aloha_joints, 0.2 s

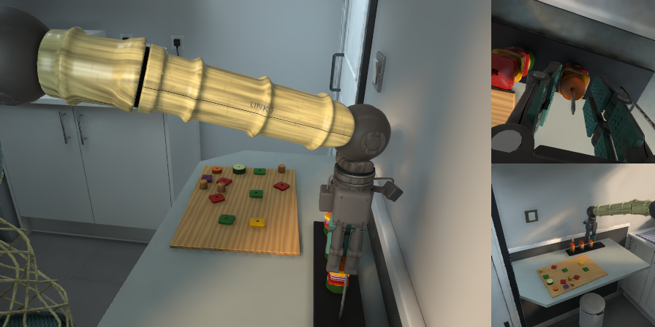R joints 112 41 38 54 -53 -73 21, 925 -574 87, 0 1 -100, -37 -93 0, 39. Torso joints 685. Camera 637 -1072 525, 20 88 -43, 98 -22 1
[1.958, 0.707, 0.665, 0.939, -0.922, -1.273, 0.369, 0.35, 0.685]

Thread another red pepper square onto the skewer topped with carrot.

[1.996, 0.703, 0.656, 0.940, -0.914, -1.305, 0.369, 0.35, 0.686]
